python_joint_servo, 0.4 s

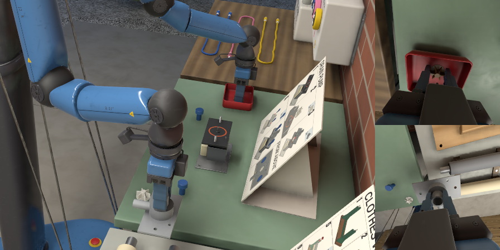R joints 24 4 104 0 -108 -23, 424 -366 992, 0 0 -100, -1 -100 0, 27. L joints 20 24 52 0 -76 -20, 531 382 856, 0 0 -100, 0 -100 0, 36. Torso joints 845. Base. Camera 580 -1199 1717, -12 84 -53, 98 19 8
right.servo_j([0.412, 0.069, 1.824, 0.003, -1.891, -0.400])
right.gripper.move(0.027)
left.servo_j([0.353, 0.423, 0.900, -0.001, -1.324, -0.349])
left.gripper.move(0.036)
torso.move(0.845)
base.move(0.000, 0.000, 0.000)

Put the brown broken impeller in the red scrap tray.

right.servo_j([0.412, 0.069, 1.825, 0.003, -1.892, -0.400])
right.gripper.move(0.000)
left.servo_j([0.353, 0.422, 0.901, -0.001, -1.324, -0.348])
left.gripper.move(0.050)
